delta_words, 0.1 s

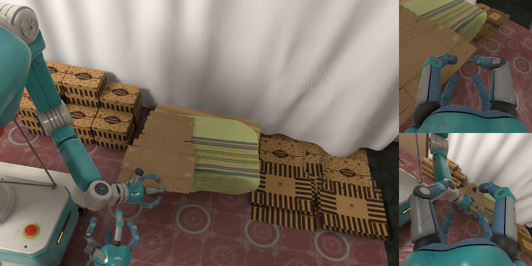R -153 823 361, -16 15 98, 93 35 9, 74, tips 0 -47 123, 40 0 123, 0 40 123, -40 0 123. L -63 1022 573, 78 48 40, 61 -70 -37, 43, tips 0 28 123, 28 0 123, 0 -28 123, -28 0 123. Camera 1263, 6 78 63, 100 -7 0

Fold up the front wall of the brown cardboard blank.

R right 2 down 23 away 21 tipnear 1 cw 5 tipleft 3 close 13t500508500i495500500m500495500r505500500 L left 1 up 16 away 22 tipaway 1 cw 9 tipleft 2 open 1t500500500i500500500m500500500r499500500
